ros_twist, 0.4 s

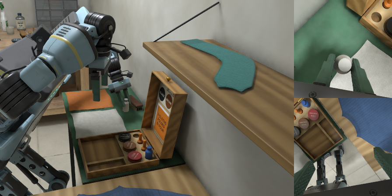R 432 -249 399, 0 0 -100, 0 -100 0, 110. L 457 226 107, 40 -30 -87, -61 -79 -1, 30. Base. Camera 621 -1094 799, -4 90 -44, 100 7 6

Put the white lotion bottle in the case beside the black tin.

right_twist: {linear: {x: 0.000, y: 0.000, z: 0.000}, angular: {x: 0.00, y: 0.00, z: 0.00}}
right_gripper: {position: 0.110}
left_twist: {linear: {x: 0.082, y: -0.190, z: 0.003}, angular: {x: -0.01, y: 0.00, z: 0.30}}
left_gripper: {position: 0.027}
cmd_vel: {linear: {x: 0.000, y: 0.000}, angular: {z: 0.000}}
